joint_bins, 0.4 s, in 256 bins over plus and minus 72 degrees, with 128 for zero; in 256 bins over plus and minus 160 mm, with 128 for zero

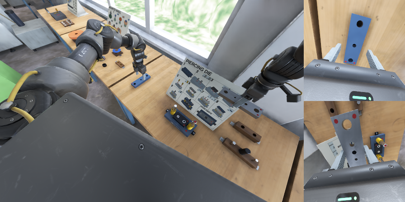R joints 115 26 -116 103 -71 18 -86, 527 -209 275, 0 0 -100, -95 32 0, 56. L joints 88 33 -124 58 -58 16 -77, 618 415 62, 0 0 -100, -30 -95 0, 78. Torso joints 875. Base. Camera 112 32 676, 46 25 -85, 48 -88 0

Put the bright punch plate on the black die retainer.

120 112 134 138 132 118 155 106 128 128 128 128 128 128 128 181 128 128 128 128
